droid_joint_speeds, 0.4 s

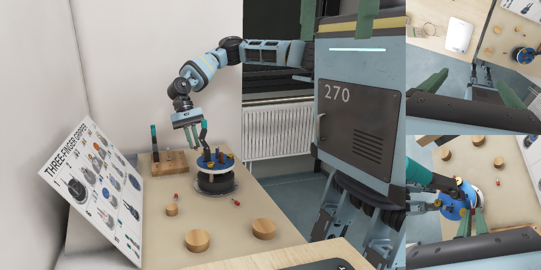R joints 107 54 -123 89 -49 59 114, 453 -277 139, -10 50 -86, 98 -9 -17, 11. L joints 124 39 -74 104 -58 115 -105, 334 183 481, 0 0 -100, 0 -100 0, 110. Torso joints 521. Base. Camera 663 553 473, -26 -91 -33, -96 29 -4

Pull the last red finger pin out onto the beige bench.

[-0.47, -0.44, 0.17, -0.68, 0.04, -0.28, -0.38, 1.00, 0.01, 0.00, 0.00, 0.01, 0.01, 0.00, 0.01, 0.00, 0.000, 0.000, 0.000, 0.000]
